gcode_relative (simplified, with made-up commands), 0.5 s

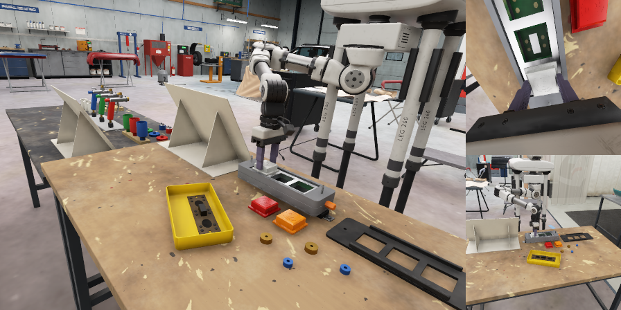R 603 -60 80, 0 0 -100, 100 2 0, 51. Base. Camera 1222 463 407, -63 -69 -36, -75 65 6

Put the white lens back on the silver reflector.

G91 G1 X0.0 Y0.0 Z0.0 A0.0 B0.0 C0.0 S64.0
